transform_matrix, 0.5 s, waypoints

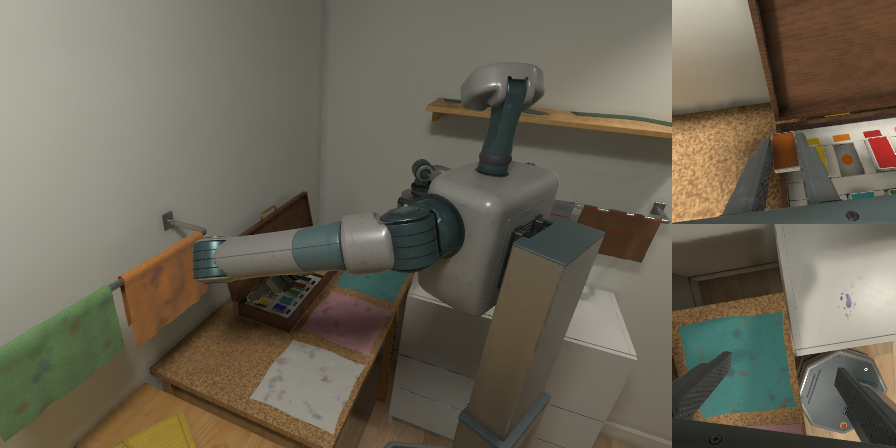R 484 -359 215, 0 0 -100, -99 -14 0, 128. L 637 266 112, 64 32 -70, 44 -90 0, 29. Base. Camera -319 782 910, 66 -60 -44, -65 -75 4
right matrix: 0.137 -0.991 0.003 0.484 -0.991 -0.137 0.001 -0.359 0.000 -0.003 -1.000 0.215; gripper: 0.128
left matrix: 0.625 0.443 0.642 0.637 0.308 -0.897 0.318 0.266 0.717 -0.001 -0.697 0.112; gripper: 0.029
base: 0.000 0.000 0.000

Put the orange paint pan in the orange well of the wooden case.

right matrix: 0.137 -0.991 0.004 0.484 -0.991 -0.137 0.001 -0.359 0.000 -0.004 -1.000 0.215
left matrix: 0.627 0.431 0.649 0.672 0.301 -0.903 0.308 0.187 0.718 0.002 -0.696 0.094; gripper: 0.027
